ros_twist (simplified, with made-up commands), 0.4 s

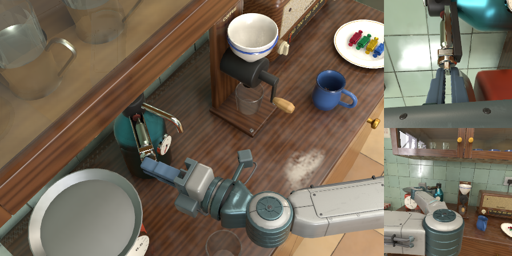R 176 544 1088, -17 98 -7, 9 -6 -99, 8. Camera -23 233 1742, 39 39 -84, 63 -78 -7

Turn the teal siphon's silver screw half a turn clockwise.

twist: {linear: {x: 0.002, y: 0.000, z: -0.002}, angular: {x: 0.12, y: 0.16, z: 0.00}}
gripper: {position: 0.033}
